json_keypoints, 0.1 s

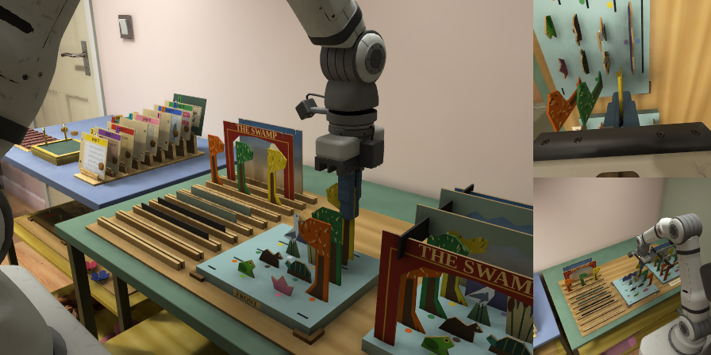R 555 -63 128, 1 -3 -100, 100 3 1, 3. Base. Camera 21 -421 411, 67 66 -34, 70 -71 -1
{"arm": {"points": [554.2, -59.9, 248.4, 544.2, -63.3, 128.3, 566.7, -62.6, 128.5]}, "base": [0.0, 0.0, 0.000]}

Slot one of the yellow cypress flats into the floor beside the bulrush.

{"arm": {"points": [553.4, -59.9, 246.6, 544.7, -63.2, 126.6, 564.6, -62.6, 126.7]}}
